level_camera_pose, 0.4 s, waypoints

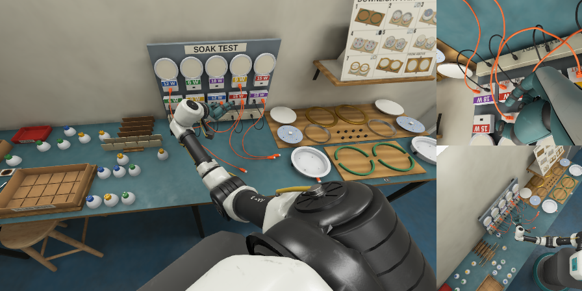R 46 468 607, 81 -9 58, -18 90 39, 13, tips 15 27 125, 15 67 125, 6 44 74, -10 40 66, -22 39 59. Base. Head -36 50. Camera 717, 0 77 64, 100 0 0
R512617402581491558482590539013t500500500i500500500m500500500r500500500l500500500 B500500500 E500500

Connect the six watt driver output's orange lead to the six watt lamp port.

R514621391596495528485572567013t500501500i500499501
